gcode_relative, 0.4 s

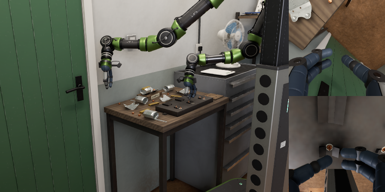R 330 195 55, -5 -11 -99, 39 -92 8, 14, tips 0 -16 129, 12 15 130, -12 14 130. L 494 680 183, 0 0 -100, -77 64 0, 17, tips 0 17 146, 12 -17 147, -12 -17 147. Base. Camera -891 1354 558, 80 -53 -28, -56 -83 -2

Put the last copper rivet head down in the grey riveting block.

T1 G91 G1 X25.8 Y-88.8 Z2.8 A2.8 B-1.4 C-2.2 S13.2
T2 G91 G1 X0.0 Y-0.3 Z0.2 A0.0 B0.0 C0.0 S17.4
